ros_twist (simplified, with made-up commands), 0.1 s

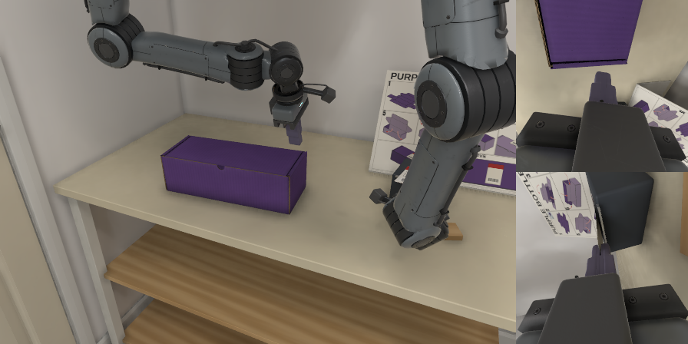R 368 -272 86, 96 24 -13, -14 1 -99, 0. L 307 4 179, 33 2 -94, 94 3 34, 0. Base. Camera -507 -353 567, 76 44 -47, 48 -88 -3

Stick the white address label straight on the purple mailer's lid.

right_twist: {linear: {x: -0.072, y: 0.003, z: 0.096}, angular: {x: 0.00, y: 0.00, z: 0.00}}
right_gripper: {position: 0.000}
left_twist: {linear: {x: 0.000, y: 0.000, z: 0.000}, angular: {x: 0.00, y: 0.00, z: 0.00}}
left_gripper: {position: 0.000}
cmd_vel: {linear: {x: 0.000, y: 0.000}, angular: {z: 0.00}}
